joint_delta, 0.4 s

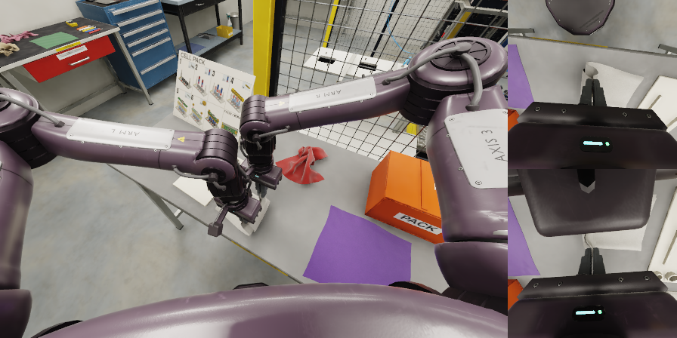R joints 104 18 -115 100 -71 15 25, 431 -64 95, -10 -5 -99, 57 82 -9, 3. L joints 97 20 -106 117 -68 -2 151, 351 -2 93, 0 -13 -99, 57 81 -10, 2. Torso joints 769. Base. Head -6 53. Camera 130 -9 622, 60 -6 -80, -10 -100 0

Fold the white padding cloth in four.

R473395491362485539470502 L490584474484534515398498 T501 B500500500
